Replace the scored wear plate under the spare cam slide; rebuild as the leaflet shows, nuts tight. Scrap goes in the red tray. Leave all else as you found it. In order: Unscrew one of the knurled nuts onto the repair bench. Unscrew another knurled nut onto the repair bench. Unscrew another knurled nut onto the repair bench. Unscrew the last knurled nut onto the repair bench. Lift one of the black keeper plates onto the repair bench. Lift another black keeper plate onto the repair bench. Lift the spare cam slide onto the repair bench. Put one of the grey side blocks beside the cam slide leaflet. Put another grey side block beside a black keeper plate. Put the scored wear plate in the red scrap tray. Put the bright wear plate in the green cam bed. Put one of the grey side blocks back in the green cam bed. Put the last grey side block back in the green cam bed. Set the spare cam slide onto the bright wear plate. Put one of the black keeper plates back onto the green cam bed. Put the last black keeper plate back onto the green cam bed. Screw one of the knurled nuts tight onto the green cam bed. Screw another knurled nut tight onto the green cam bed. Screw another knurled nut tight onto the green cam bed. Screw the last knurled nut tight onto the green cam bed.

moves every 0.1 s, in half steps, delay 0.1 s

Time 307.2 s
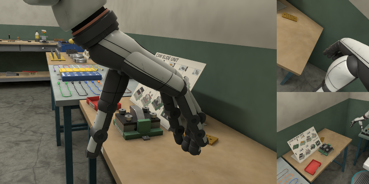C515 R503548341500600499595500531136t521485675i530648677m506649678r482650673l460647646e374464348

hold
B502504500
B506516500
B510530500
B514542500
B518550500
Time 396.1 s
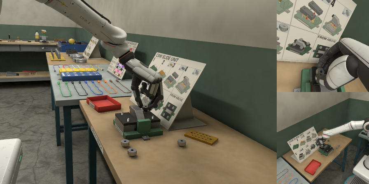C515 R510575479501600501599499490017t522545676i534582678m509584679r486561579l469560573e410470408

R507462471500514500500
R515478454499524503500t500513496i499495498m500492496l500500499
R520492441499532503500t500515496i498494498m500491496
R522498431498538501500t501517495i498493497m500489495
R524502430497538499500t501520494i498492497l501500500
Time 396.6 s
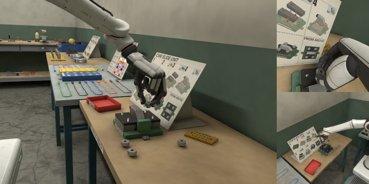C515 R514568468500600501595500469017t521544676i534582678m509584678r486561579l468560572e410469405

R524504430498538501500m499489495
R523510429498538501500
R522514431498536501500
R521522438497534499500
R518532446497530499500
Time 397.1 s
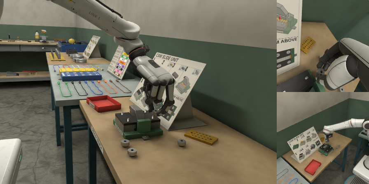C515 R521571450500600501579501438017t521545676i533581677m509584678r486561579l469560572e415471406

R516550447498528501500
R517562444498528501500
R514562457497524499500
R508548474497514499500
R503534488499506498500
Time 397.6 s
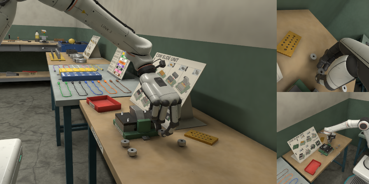C515 R525586437500600500561500421017t521545676i533581677m509584678r486561579l469560572e424476409

R499522494
R499508498500500500500t501517495i499494498
R497502499t501515496i499495499m500490496
Rt501514497i499496499m500491497
R497500499t500515496m499491496
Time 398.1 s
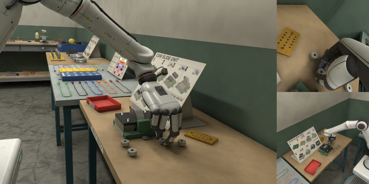C515 R526590436500600500560500420017t521544676i533581678m509584678r486561579l469560572e426476409

Rt500512497m499493497
Rt500504499i500499500m500497499
Rt500499500i500501500m501500500
R497498499t500499500i500501500m501501500
Rt500498500i500502500m500502500
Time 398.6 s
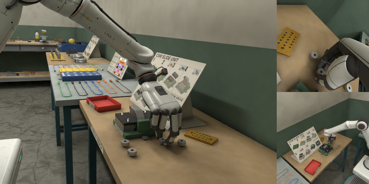C515 R526590436500600500560500420019t522543677i533582678m509585679r486561579l469560572e426476409

R499488498t500498500i500502500m500502500
R498478496t500495500i500507500m500507500r500499502l500499502
R499470498t500490500i500514500m500512499
R499468498t500486500i500518500m500515499r500497508l501497507
R499464498t500484500i500518500m499516500r500498506l501498504
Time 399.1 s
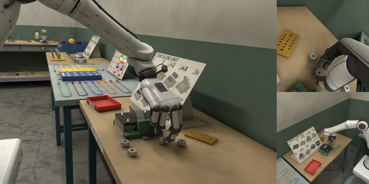C515 R525586436500600500560500420034t522537677i533591678m510594678r486560581l468559573e424475408

R497458499t500484500i500517500m500516500l501498507
R497456499t500483500i500517500m500516500r500500503l501499506
R496458500t500483500i500517500m500516500
R495462502t500483500i500517500m500517500r500500503
R491464504500502500500t500483500i500516500m500517500r500500503l501500501
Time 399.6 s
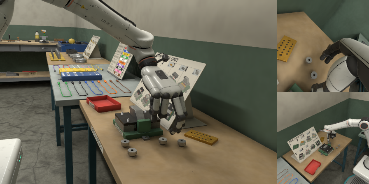C515 R525575436500600500560500420095t521507677i533624678m509623678r486558589l470555583e420473406

R484468509500504500500t500490500r500500503
R479474512500504500500t500497500r500500503l500500501
R474480516500506500500
R469484520500506500500
R465490524501506502500
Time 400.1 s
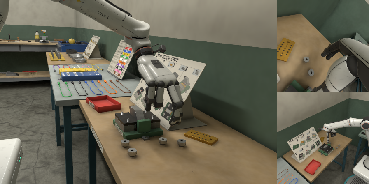C515 R521568439501600500557500418120t521495677i533637678m509637678r486558593l470555585e417472406

R457494527501508502500
R454498529499510503500
R451498533498510501500
R451498533500510500500
R449500533501512502500
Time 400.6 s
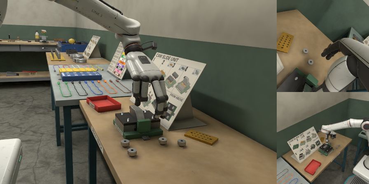C515 R510567448501600500550499414120t521495677i533637678m509637678r486558594l469555585e414471408

R450500531501512502500
R454500529501510502500
R459498527501508502500
R467500523501506502500
R471506519501506502500
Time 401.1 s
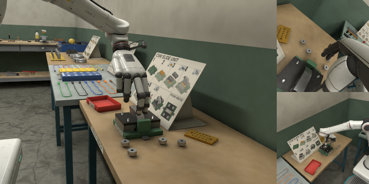C515 R496567457501600500541500409120t521495677i533637678m509637678r486558594l469555585e411472412

R475510513501504502500
R482516508501504502500
R487520506
R491524504501502502500
R494524501
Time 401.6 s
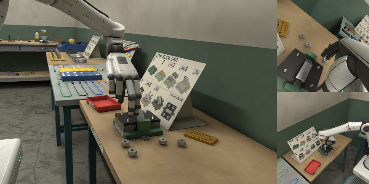C515 R491571461500600500537500407120t521495677i533637678m509637678r486558594l469555585e412473415

R497526499
R499522498
R498512496
hold
R498498496
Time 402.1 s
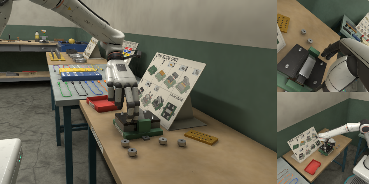C515 R491577461500600500537500407120t521495677i533637678m509637678r486558594l469555585e413474416

hold
R499500498
R499508498
R500518500502498499500
R502524499
R501524497501500497500
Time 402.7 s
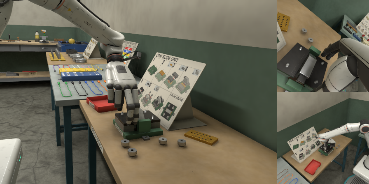C515 R491580462500600501538501407120t521495677i533637678m509637678r486558594l469555585e414474417

R498514496
hold
R499496498
hold
Ri500498500m500498500
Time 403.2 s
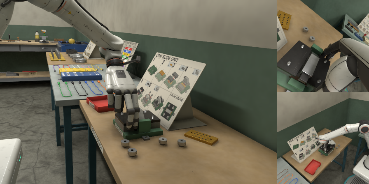C515 R491583462501600501538500407120t521495677i533637678m509637678r486558594l469555585e414474417

Rt500503500i500496500m500495500
hold
Ri500496500m500495500
Rt500502500i500496500m500495500
Rt500503500i500496500m500495500
Ri500501500m500501500
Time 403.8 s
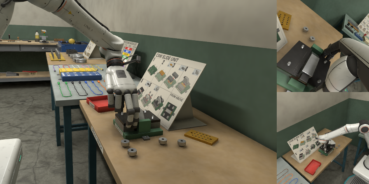C515 R491583462501600501538500407109t521500677i533630678m509630678r486558594l469555585e414474417

Rt500502500
Rt500502500m500501500
hold
Rt500502500i500501500
hold
Rt500502500
Rt500498500i500501500
Rt500509500i500495500m500494499r500500498l501500498
Rt501522500i499489501m500488499r500500496l501501496
Rt501531499i499485501m499484499r500500496
R498494496r500500496l501501496
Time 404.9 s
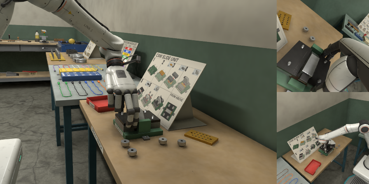C515 R491583462501600501538501407103t522506677i533630678m509630678r486558591l470556583e414474417

R498490496t501531498i499485500m499483498r500500496l501501497
R499480498r500501496l501501497
R499472498r500501496l500501497
R499470498r499501496l500500497
R499472498m500484499r499501496l500501497
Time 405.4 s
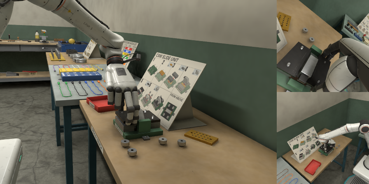C515 R491580462501600501538501407102t522506677i533629678m509629678r486558585l470558577e413474416

R499478498
Rr500501497l500501497
hold
Rr500502498
R498492496
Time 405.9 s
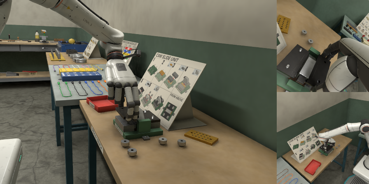C515 R491577462501600501538500407102t522506677i533629678m509629678r486560580l469559572e412473416

R498476496
R500458496
R501456487
R500468476
R503488453
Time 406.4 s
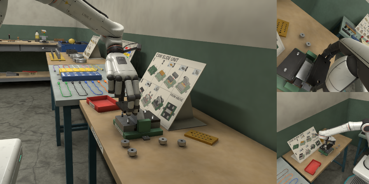C515 R491570460501600501538501407102t522506677i533629678m509629678r486561579l469559572e411472413

R505504432
R508514414
R507518403
R507526396498502501500
R507530401
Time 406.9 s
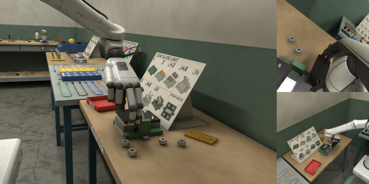C515 R493573439500600502538501407102t522506677i533629678m509629678r486561579l469559572e407468403

R507534416
R503536437
R502542464
R500542485
R498530496
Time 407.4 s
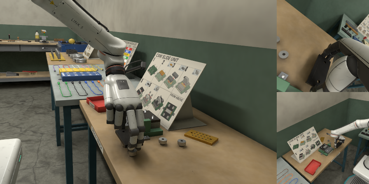C515 R495586422500600501537501407102t522506677i533629678m509629678r486561579l469559572e407467398

R499518498
R499506498t500531498
hold
hold
R497498499t500516500i500493500m500492499
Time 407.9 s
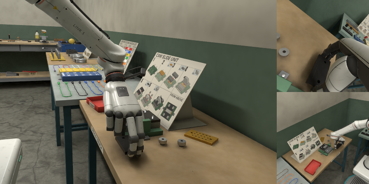C515 R495589422500600500537500407102t521506677i533629678m509629678r486561579l469559572e408467400

Rt501500500i500500501m500499500
R499496498t500499500i500501500m500501500
Rt500499500i500501500m500501500
Rt500499500i500502500m500502500
R499494498t500498500i500503500m500503500
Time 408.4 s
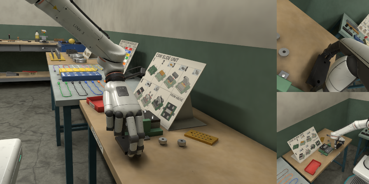C515 R495589422500600500537500407107t521503677i533632678m509632678r486561579l469559572e408467400

R499480498t500492500i500505500m500506500r500500504l501498504
R497464499t500493500r500498505l500498505
R500454504m500502500r500497510l501498508
R506450515l501499506
R514450537r500500505l500500504
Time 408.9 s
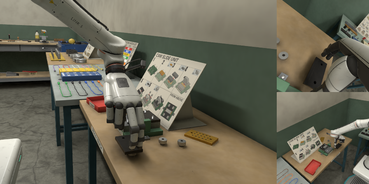C515 R495581423501600501537500407120t521496677i533637678m509637678r486558588l469556579e406466398

R522448560r500500503l500500502
R531450580r500500503l500500502
R536456591l501500502
R539472599r500499502l501500502
R541486602l501499501
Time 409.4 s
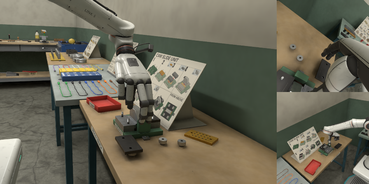C515 R503568443500600500537500407120t521496677i533637678m509637678r486558593l470556584e411469405

R539500599
R535506594
R530522578504498498500
R524534559
R513542534
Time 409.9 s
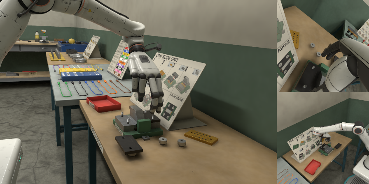C515 R512570467500600499537499407120t521496677i533637678m509637678r486557594l470555584e424481422

R504542514
R501526502
hold
R499498498
hold
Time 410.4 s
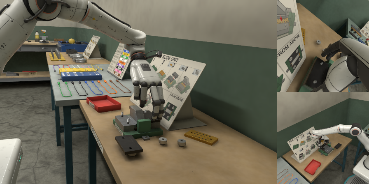C515 R513577471501600500537500407120t521496677i533637678m509637678r486557594l470555584e427486427

R499500498
R499508498
R498520496
R498526496
R498522496
R498512496
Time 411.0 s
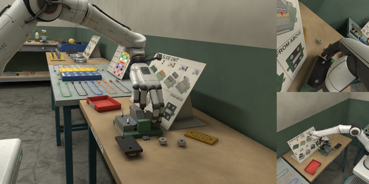C515 R513581471501600501537500407120t521496677i533637678m509637678r486557594l470555584e427486427

hold
hold
hold
Rt500502500i500498500m500497500
Rt500504500i500496500m500495500
Rm500495500
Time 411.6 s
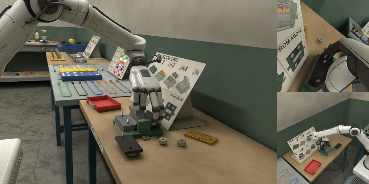C515 R513583471501600501537500407115t521498677i533634678m509634678r486557594l470555584e428487427

Rt500504500i500496500m500495500
Rt500504500i500496500m500495500
Ri500496500m500499500
Rt500503500i500501500m500501500
R499498498t500499500i500501500m500499500
Rt500510501i500494501m500493500r500501498l500500499
Rt501523500i500488500m500487499r500500496l500500496
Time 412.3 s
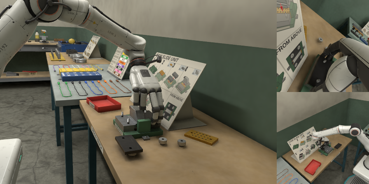C515 R513583471501600501537500407107t521503677i533631678m509631678r486557594l470555584e428487427

Rt501532498i499484500m500483498r500500496l501501496
R499494498r500500496l501501496
R499488498t501532498i499484500m500483498r500500496l501501496
R499480498r499500496
R499472498r499501496l500501497
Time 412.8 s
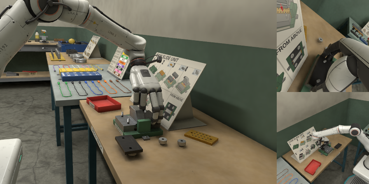C515 R513582470500600501537500407102t522506677i533629678m509629678r486557587l470556578e427486427

R499468498r500501496l500501497
R498468496
R498478496r500501497l500501497
hold
Rr499502498l500501498
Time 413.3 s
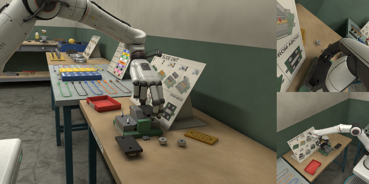C515 R513576470501600501537501407102t521506677i534629678m509629678r486558582l470558574e427485426

hold
R499492498
R502474495500496500500r500502499l500501500
R503456488500490500500
R510452474500480500500
